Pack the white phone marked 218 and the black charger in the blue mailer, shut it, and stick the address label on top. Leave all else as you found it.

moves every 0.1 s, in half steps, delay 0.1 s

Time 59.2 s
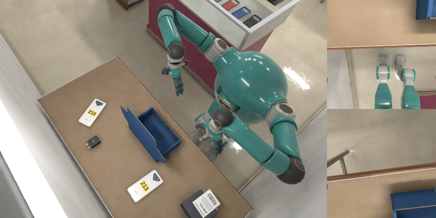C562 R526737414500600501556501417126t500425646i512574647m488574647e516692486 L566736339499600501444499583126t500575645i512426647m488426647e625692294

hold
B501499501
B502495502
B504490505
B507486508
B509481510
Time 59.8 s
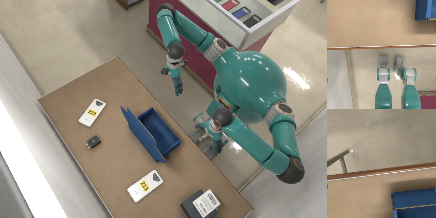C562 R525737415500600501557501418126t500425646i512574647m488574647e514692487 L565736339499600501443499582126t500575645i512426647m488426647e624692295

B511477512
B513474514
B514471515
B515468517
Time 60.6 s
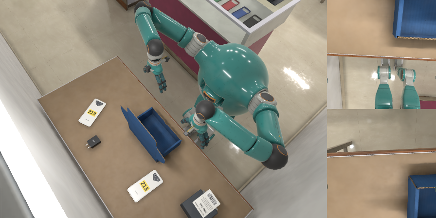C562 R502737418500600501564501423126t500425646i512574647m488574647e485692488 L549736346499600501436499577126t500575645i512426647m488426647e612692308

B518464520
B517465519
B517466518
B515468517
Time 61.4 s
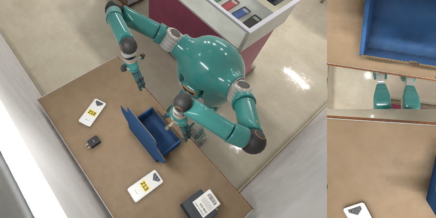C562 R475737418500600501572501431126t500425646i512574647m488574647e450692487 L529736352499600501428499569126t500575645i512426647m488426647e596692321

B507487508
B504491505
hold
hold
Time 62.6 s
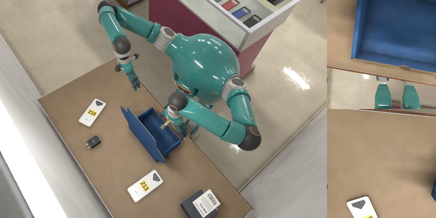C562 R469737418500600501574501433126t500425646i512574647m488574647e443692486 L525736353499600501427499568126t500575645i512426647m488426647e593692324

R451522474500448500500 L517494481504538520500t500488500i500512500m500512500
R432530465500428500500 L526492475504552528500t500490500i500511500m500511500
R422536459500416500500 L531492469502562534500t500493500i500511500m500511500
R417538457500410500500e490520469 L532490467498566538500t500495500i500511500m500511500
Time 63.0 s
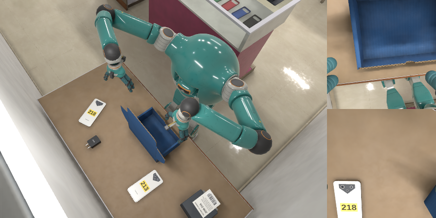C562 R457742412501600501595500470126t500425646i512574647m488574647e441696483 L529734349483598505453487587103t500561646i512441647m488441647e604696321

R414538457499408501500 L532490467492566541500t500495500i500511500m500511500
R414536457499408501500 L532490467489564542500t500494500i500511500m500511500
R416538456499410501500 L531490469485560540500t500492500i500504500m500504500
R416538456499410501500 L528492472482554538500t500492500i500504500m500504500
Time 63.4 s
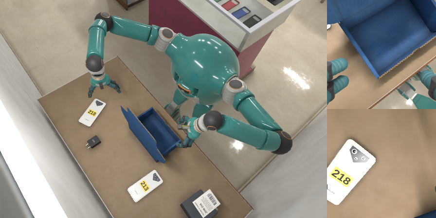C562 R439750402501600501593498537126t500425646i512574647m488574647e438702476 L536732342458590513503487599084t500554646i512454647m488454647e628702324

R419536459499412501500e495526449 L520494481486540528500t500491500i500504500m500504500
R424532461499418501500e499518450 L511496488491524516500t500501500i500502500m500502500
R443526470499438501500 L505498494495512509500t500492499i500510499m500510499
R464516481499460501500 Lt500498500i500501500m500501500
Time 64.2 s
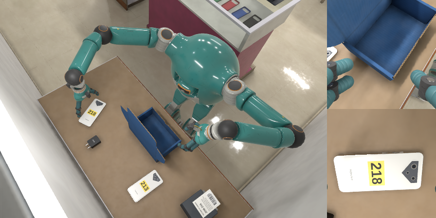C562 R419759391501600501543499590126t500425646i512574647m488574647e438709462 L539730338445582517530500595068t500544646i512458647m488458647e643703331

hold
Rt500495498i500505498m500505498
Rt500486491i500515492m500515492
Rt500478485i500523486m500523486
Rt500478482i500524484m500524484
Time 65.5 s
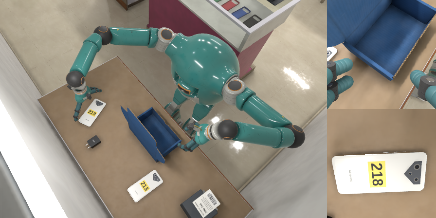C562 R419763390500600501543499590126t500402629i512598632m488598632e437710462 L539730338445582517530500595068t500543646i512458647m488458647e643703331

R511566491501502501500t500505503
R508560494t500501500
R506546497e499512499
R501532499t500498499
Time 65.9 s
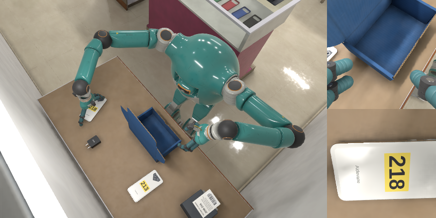C562 R422776389500600502544498590126t500406632i512595633m488595633e437716461 L539730338445582517530500595068t500543646i512458647m488458647e643703331

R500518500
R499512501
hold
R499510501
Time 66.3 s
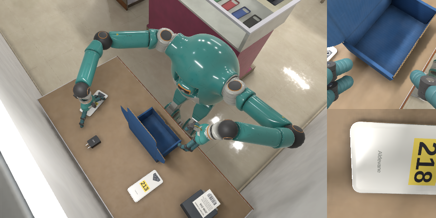C562 R422779389501600503544497590126t500404631i512597632m488597632e437717460 L539730338445582517530500595068t500543646i512458647m488458647e643703331

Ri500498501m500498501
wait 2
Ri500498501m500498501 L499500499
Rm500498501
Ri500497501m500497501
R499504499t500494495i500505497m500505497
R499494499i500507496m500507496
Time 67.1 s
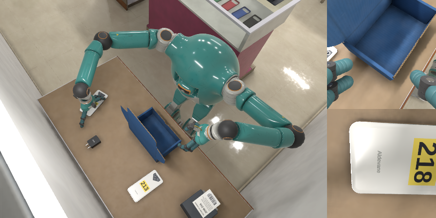C562 R422779389501600504544496590126t500404631i512596633m488596633e437717460 L539730338445582517530500595068t500543646i512458647m488458647e643703331

R497476503i500508495m500508495
R495448517496502502500
R492430536497506500500i500501500m500500499
R485428562497510500500i500499500m500499500
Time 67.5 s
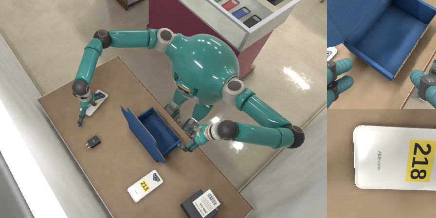C562 R421773390500600502545498590126t500398626i512603628m488603628e437715462 L539730338445582517530500595068t500543646i512458647m488458647e643703331

R480434573499512501500
R483454560500510500500
R491472540501508499500e504482534
R497488519i500502499
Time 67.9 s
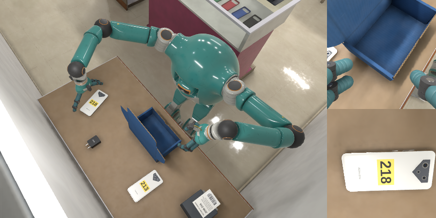C562 R418760404500600500551500586126t500398626i512601630m488600630e436709475 L539730338445582517530500595068t500543646i512458647m488458647e643703331

R499496504m500502498
hold
hold
R503508497t500505505i500494504m500496503
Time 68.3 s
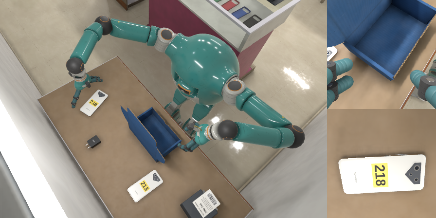C562 R417758406500600501553499585126t500398626i512603628m488600630e437708477 L539730338445582517530500595068t500543646i512458647m488458647e643703331

R506520497t500505504
R513536495t500505504i500495503m500496502
R517550494i500502499m500500499
R517556491t500505504i500501500m500499501
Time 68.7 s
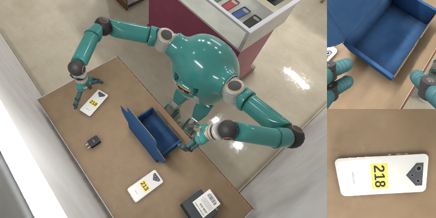C562 R419763405500600501553499585126t500403630i512597632m488596633e436709477 L539730338445582517530500595068t500543646i512458647m488458647e643703331

R515556492499498499500t500501501i500498501m500499500
R510552495t500502501i500498501m500497502
R504544498500500500500t500505503i500495503m500494504
R503532500t500499499i500499500m500501499
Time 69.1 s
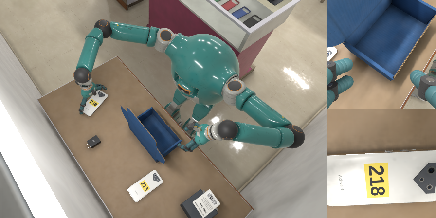C562 R422774404501600501552499585126t500405632i512596633m488594633e436714477 L539730338445582517530500595068t500543646i512458647m488458647e643703331

R500522500
R500512500m500503498
R500506500
Rt500499499
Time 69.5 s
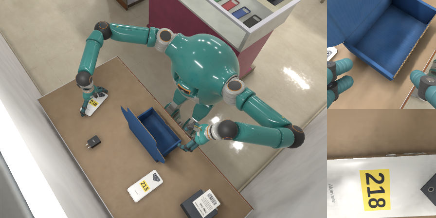C562 R422780404501600501552499585126t500405631i512595633m488594633e435716476 L539730338445582517530500595068t500543646i512458647m488458647e643703331

hold
Rt500499500
hold
Rt500503503i500496503m500496503
R500500500t500506505i500495503m500495503
Rt500507505
R499500501t500507505
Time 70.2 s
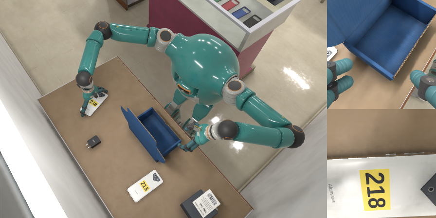C562 R422780404501600501552499585126t500405633i512593634m488593634e435716476 L539730338445582517530500595068t500543646i512458647m488458647e643703331

R499500501t500507505i500496503m500496503
Ri500496503m500496503
Rt500507504i500494504m500494504
Rt500507505i500493505m500493505
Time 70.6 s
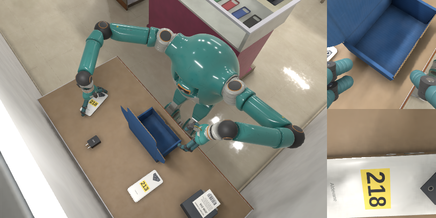C562 R422779404500600501552499585126t500409635i512591636m488591636e435716477 L539730338445582517530500595068t500543646i512458647m488458647e643703331

Ri500493505
Rt500501500i500493504m500496502
Rt500505502i500495502m500495502
Rt500511505i500491504m500491504
Rt500518509i500487506m500487506
Rt500519510i500486507m500486507
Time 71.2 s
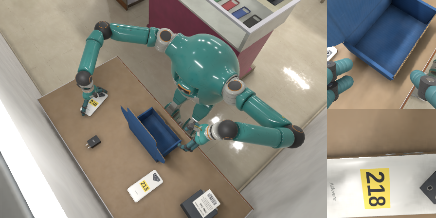C562 R422779404501600501552499585126t500411636i512588638m488588638e435716476 L539730338445582517530500595068t500543646i512458647m488458647e643703331

Rt500518509
hold
Rt500517508
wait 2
R500504500
R500500500e501492501
R500492500
R500478500
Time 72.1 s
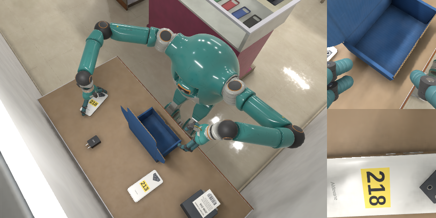C562 R422778404501600501552499585126t500412637i512587638m488587638e435715476 L539730338445582517530500595068t500543646i512458647m488458647e643703331

R500456500
R506438500500502500500
R521432498500510500500
R538438494500520500500
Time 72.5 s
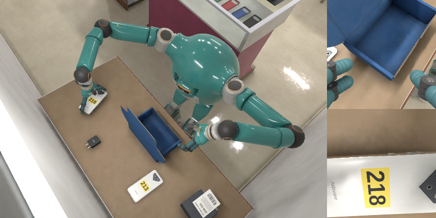C562 R422770404501600501553499585126t500412637i512587639m488587639e436712477 L539730338445582517530500595068t500543646i512458647m488458647e643703331

R560452490500532500500
R583466486500542500500e505478494
R601476484500550500500e505478488
R611482482499558499500e506476481
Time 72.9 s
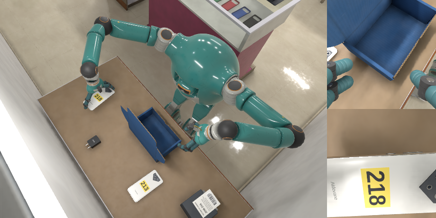C562 R435760402500600501571499571126t500412637i512587639m488587639e437707476 L539730338445582517530500595068t500543646i512458647m488458647e643703331

R617486482499560499500
R617490482500560497500
R614486476500562497500
R610488471500562497500
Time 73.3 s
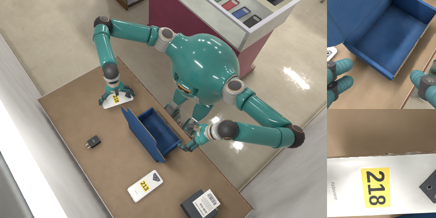C562 R460757399500600500594500535126t500412637i512587639m488587639e438703470 L539730338445582517530500595068t500543646i512458647m488458647e643703331

R606490461500560497500e520474427
R599490450500560497500e530470416
R593492439500560497500e537474409
R587494428500560497500e543480404
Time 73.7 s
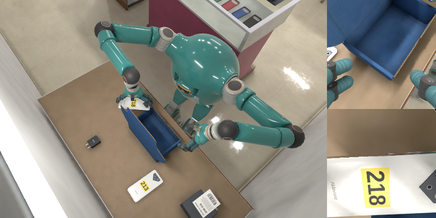C562 R482754391500600500599500490126t500412637i512587639m488587639e443697454 L539730338445582517530500595068t500543646i512458647m488458647e643703331

R580494421500560497500e552480407
R578496417500560497500
R574494416500558500500
R566496425500552500500
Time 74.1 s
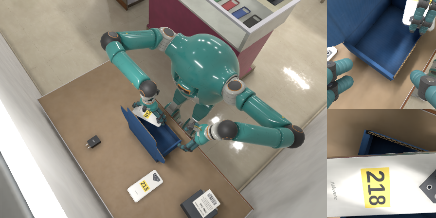C562 R501753374501600500585499447126t500412637i512587639m488587639e455693433 L539730338445582517530500595068t500543646i512458647m488458647e643703331

R550498445499538499500
R531498466499524499500e533492473
R513498482499512499500
Rt500518508i500488505m500488505
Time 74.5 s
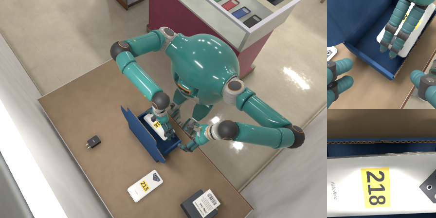C562 R512753362501600500565499424126t500412637i512587639m488587639e466692421 L539730338445582517530500595068t500543646i512458647m488458647e643703331

hold
hold
R499506501499500501500
R496516502
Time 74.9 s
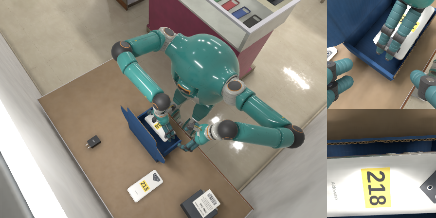C562 R512753361501600499564499423126t500412637i512587638m488587638e467692421 L539730338445582517530500595068t500543646i512458647m488458647e643703331

R493534502
R493548502
R496558502
R499562501
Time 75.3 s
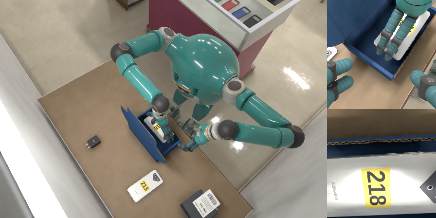C562 R511760361501600499564499423126t500412637i512588638m488587638e465695420 L539730338445582517530500595068t500543646i512458647m488458647e643703331

R500560500e497524492
R501554499e500520492
R500540500 Le503494503
R501528501
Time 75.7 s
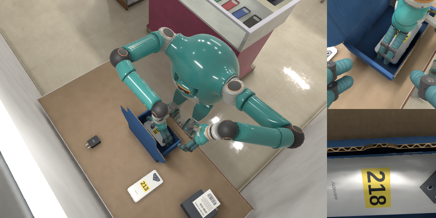C562 R511773361501600499564499423126t500412637i512588638m488587638e464701418 L539730338445582517530500595068t500543646i512458647m488458647e643703331

R500514500
R500510500
hold
R500500500
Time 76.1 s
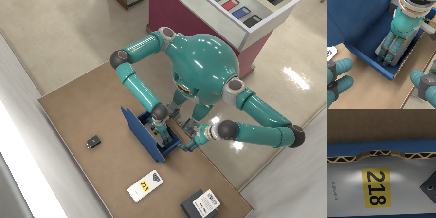C562 R511777361501600499564499423126t500412637i512588638m488587638e464703418 L539730338445582517530500595068t500543646i512458647m488458647e643702331

hold
Rt500516508m500487507
Rt500512506i500490505m500490505
Rt500504502i500497502m500497502
Rt500499499i500501499m500501499
Rt500498498i500502498m500502498
Rt500497497i500503497m500504497
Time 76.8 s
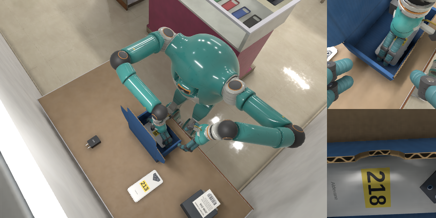C562 R511777361500600499564499423126t500411637i512588638m488588638e464703417 L539730338445582517530500595068t500543646i512458647m488458647e643702331

Rt500496497i500505497m500505497
Rt500496496
Rt500497498i500503498m500503498
hold
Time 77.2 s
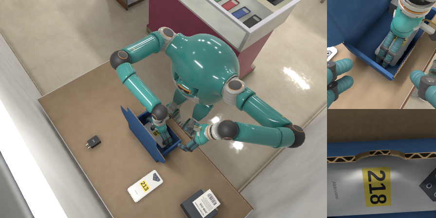C562 R511777361501600499564499423126t500407633i512593634m488593635e464703418 L539730338445582517530500595068t500543646i512458647m488458647e643702331

hold
R500486500t500499500
R500468500
R500438500
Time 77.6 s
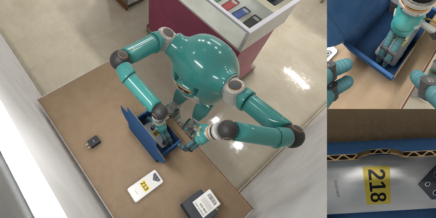C562 R511775361501600499564499423126t500405632i512593634m488594634e464703418 L539730338445582517530500595068t500543646i512458647m488458647e643702331

R499418501
R496408504500498500500
R488412511499494499500t500507505i500495504m500496503e498456526
R466432523497486500500t500515510i500487509m500488508
